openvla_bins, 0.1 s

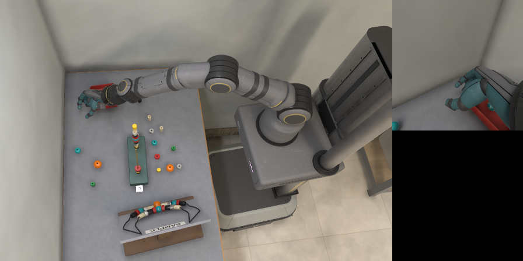R -383 -67 1243, -54 69 48, -65 -71 28, 20, tips 13 17 105, 13 62 105, 5 37 62. Base. Camera 1959, 11 -42 -90

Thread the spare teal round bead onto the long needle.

128 144 124 130 114 106 62 128 128 128 128 128 128 128 128 128 128 128 128
